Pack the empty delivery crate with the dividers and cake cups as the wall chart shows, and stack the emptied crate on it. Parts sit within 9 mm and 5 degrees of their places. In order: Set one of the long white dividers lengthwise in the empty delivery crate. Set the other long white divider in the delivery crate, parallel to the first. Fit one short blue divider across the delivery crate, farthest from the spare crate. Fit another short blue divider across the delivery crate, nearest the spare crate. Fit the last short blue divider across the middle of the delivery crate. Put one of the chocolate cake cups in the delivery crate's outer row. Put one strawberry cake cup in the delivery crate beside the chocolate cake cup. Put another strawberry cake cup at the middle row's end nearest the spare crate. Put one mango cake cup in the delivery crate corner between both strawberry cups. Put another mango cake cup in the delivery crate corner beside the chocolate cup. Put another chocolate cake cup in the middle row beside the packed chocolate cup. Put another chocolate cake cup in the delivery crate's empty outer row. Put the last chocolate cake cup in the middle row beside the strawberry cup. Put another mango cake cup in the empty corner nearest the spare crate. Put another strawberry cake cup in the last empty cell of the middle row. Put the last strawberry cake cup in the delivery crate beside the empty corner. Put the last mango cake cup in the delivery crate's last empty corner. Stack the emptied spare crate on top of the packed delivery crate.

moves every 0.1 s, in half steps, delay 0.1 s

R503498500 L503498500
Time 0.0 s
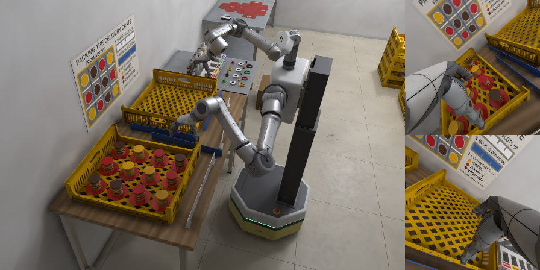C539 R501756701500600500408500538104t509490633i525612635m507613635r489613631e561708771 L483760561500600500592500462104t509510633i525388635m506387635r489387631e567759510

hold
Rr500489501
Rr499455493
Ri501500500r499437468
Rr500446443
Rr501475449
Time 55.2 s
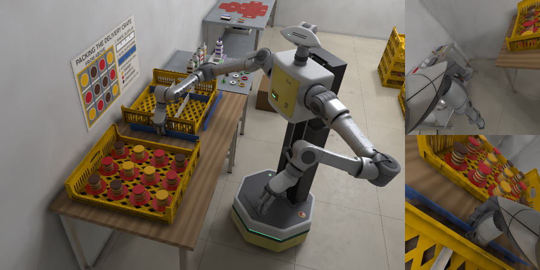C539 R448814636507597523473524407015t516535634i526566636m507566636r489543571e512755709 L569757457500600500584500554104t509510633i525388635m506387635r489387631e677732477

hold
R501500502t500502501i500495500m500496500
Rt501504501i500494500m500494500
R501500502t501504500i500493499
Rt501506500i500493500m500494500
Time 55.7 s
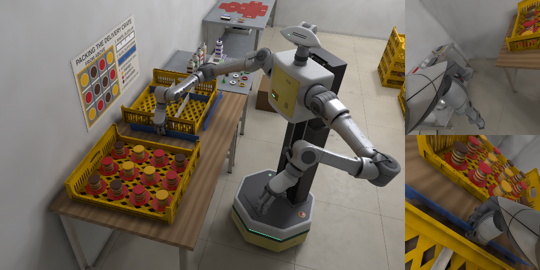C539 R448814636507597523473524407008t516538635i526561636m507562636r489543571e512755709 L569757457500600500584500554104t509510633i525388635m506387635r489387631e677732477

Rt501506500m500494500
Rt501505500i499496500
Rt501505498i499496498m499498498
Rt501512495i498494497m499496497r500500497
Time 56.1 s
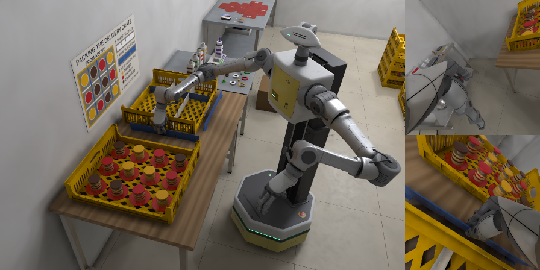C539 R448814636507597523473524407001t517540636i526557637m507557636r489543571e512755709 L569757457500600500584500554104t509510633i525388635m506387635r489387631e677732477

Rt502518492i498492496m499493495
Rt502518493i497491496r500500497
Rt501517494i497490496r500500497
Rt501516494r500500497
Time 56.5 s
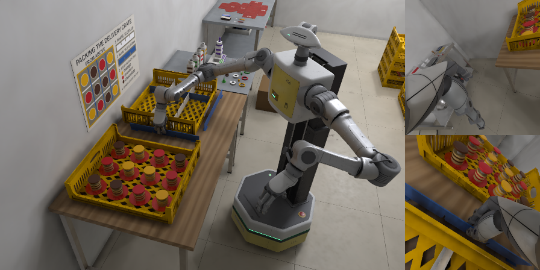C539 R448814636507597523473524407000t517543634i526557636m507557635r489543568e512755709 L569757457500600500584500554104t509510633i525388635m506387635r489387631e677732477

Rt501516494r500500497
R501486502t501516494r500501497
R501468502t501516494r500501497
R500442503t501516494r500501497
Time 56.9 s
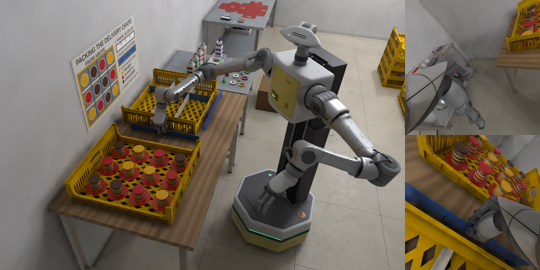C539 R448812636507597523473524407000t517543634i526557636m507557635r489544564e512754709 L569757457500600500584500554104t509510633i525388635m506387635r489387631e677732477

R501420502t501516494
R501404502t500516494r500501498e484452509
R501396502t500516494
R501392502t500516494r500502499
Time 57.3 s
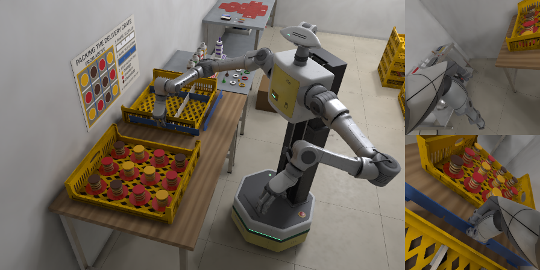C539 R447795636506597523473524407000t517543634i526557636m507557635r489545561e509744712 L569757458500600500584500554104t509510633i525388635m506387635r489387631e677732477

R502396509499500498500t500516494
R502414538493500501500t500516494
R503440570489500502500t500516494
R501478595484500503500t500516494
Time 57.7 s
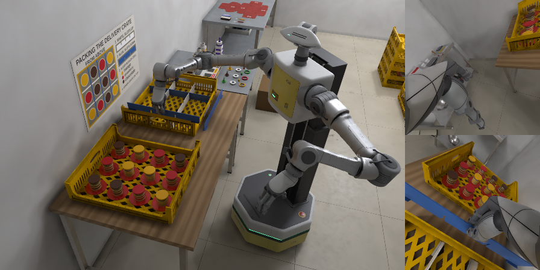C539 R448776641505598520473521406000t517543634i526557636m507557635r489547560e510736719 L569757457500600500584500554104t509510633i525388635m506387635r489387631e677732477

R502510605480500504500t500516494m499493497
R502528608480502504500t500516494
R502534605481502506500t499516494
R502538602481500506500t499516494m500493497
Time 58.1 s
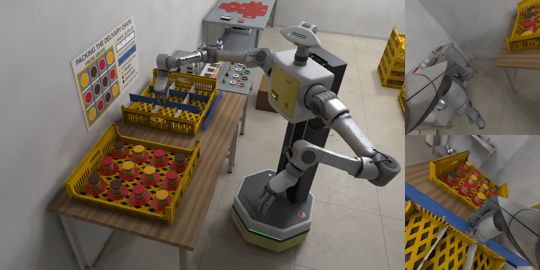C539 R448777660502600508472508404000t517543634i526557636m506557635r489547560e520736733 L569756458500600500584500554104t509510633i525388635m506387635r489387631e677732477

R502542599483500505500t499516494
R502552581487500503500t499516494
R502560557490500504500t499516494
R502552530t499516494
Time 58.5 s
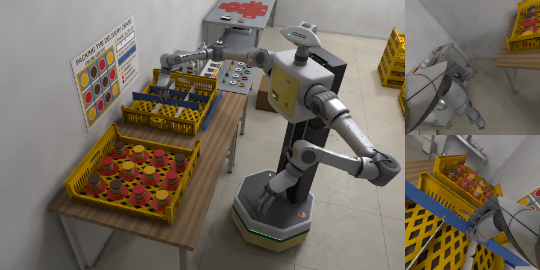C539 R447788681498600494472494404000t517542634i526557636m507557635r489547560e533741744 L570756458500600500584500554104t509510633i525388635m506387635r489387631e676732477

R502538511t499516494
R501516502500502500500t499516494
Rt499516494
R504498502500500500500t498516494
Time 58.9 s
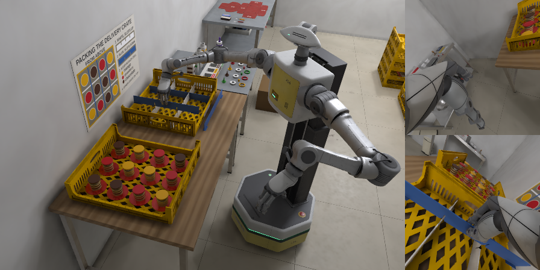C539 R447795683498600492471492405000t517542634i526557636m507557635r489547560e534743744 L569756458500600500584500554104t509510633i525388635m506387635r489387631e676731477

Rt498516494
R501498502t498516494
R500500500t498516494
R500514497506500500500t498516494e492500494
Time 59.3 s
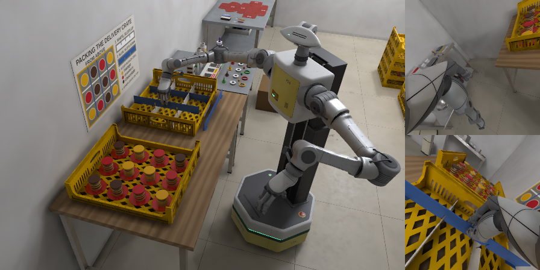C539 R448795683498600492471492405000t517542634i526557636m507557635r489547560e534743744 L569756458500600500584500554104t509510633i525388635m506387635r489387631e676732477

R500532497508500501500t498516494e491506489
R502552499506500500500t498516494e492522485
R502566499t498516494
R503558500t498516494
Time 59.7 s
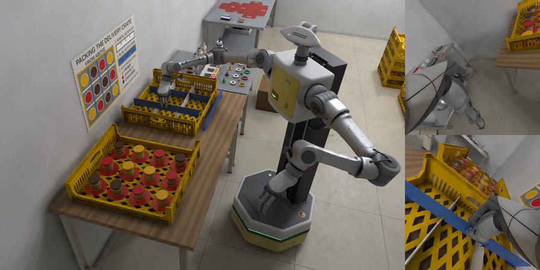C539 R447804683498600497471496404000t517542634i526557636m507557635r489547560e533747742 L569757458500600500584500554104t509510633i525388635m506387635r489387631e676732477

R501538502t497516494
R501518502t497516494
Rt497516494
Rt497516494
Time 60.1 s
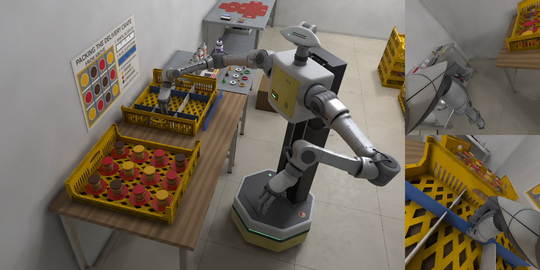C539 R447812683498600496471496404000t517542634i526557636m507557635r489547560e533750741 L569756458500600500584500554104t509510633i525388635m506387635r489387631e676732477

Rt497516494
R503500500t498512496i498493498m500495498
Rt499504499i500498499m500498499
Rt500499500i500501500m500501500
R501502502
Rt500499500i500501500m500501500
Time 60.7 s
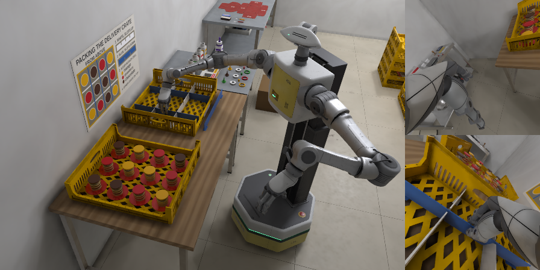C539 R447812683498600497471496404001t517541634i526558636m507558636r489547560e533750741 L569756458500600500584500554104t509510633i525388635m506387635r489387631e676732477

Ri500501500m500501500
R501496502t500497500i500503500m500503500
R503482500t499493500i500508500m500508500r500499503
R503464500r500499506
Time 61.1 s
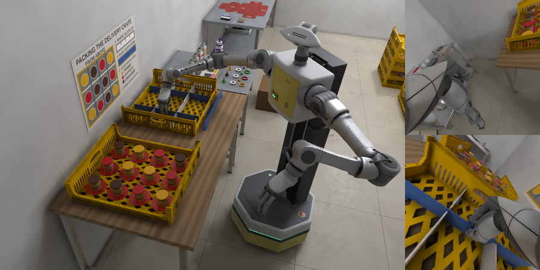C539 R447811683498600497471496404007t516538634i526561636m507562636r489547561e533750741 L569756458500600500584500554104t509510633i525388635m506387635r489387631e676732477

R505440506t499497500
R511420512502500499500r500499506
R521408527503500497500r500498505
R530406537503500497500
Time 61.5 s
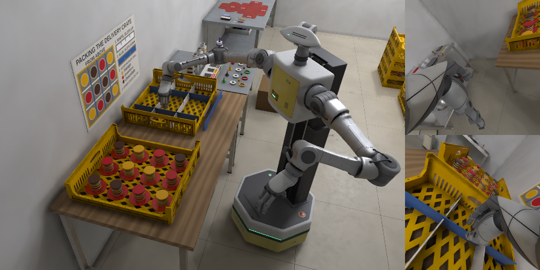C539 R449798685498600497471497404016t516535634i526567636m507567636r489545568e534744744 L569756458500600500584500554104t509510633i525388635m506387635r489387631e676732477

R533412543503500497500r500499502
R530420540503500497500e522434531
R524440530r500500501
R516460518
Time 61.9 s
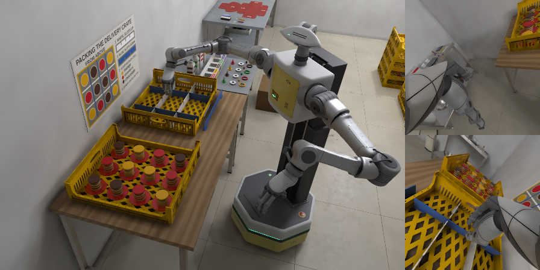C539 R456779694499600500471500404016t516535634i526567636m507567636r489544571e540727753 L570756458500600500584500554104t509510633i525388635m506387635r489387631e676732477

R508482509
R504494505
hold
hold
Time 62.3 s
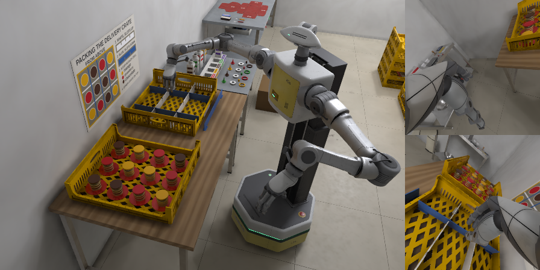C539 R456777695500600500471500404016t516535634i526567636m507567636r489544571e541726754 L569756458500600500584500554104t509510633i525388635m506387635r489387631e676732477

hold
hold
R502498499
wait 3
B501502498
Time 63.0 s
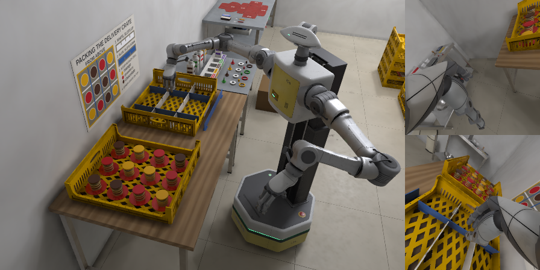C539 R456777695500600500471500404016t516535634i526567636m507567636r489544571e541726754 L569756458500600500584500554104t509510633i525388635m506387635r489387631e676732477

B504506493
B508513485
B513521476
B517528468
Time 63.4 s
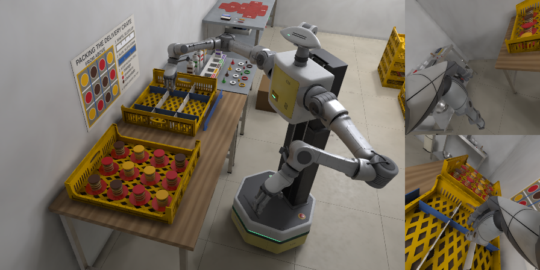C539 R458777696500600500468499405016t516535634i526567636m507567636r489544571e543726753 L563756456500600500586500552104t509510633i525388635m506387635r489387631e672732473

R503496495 B521534461
B525540454
B529545447
B532549442
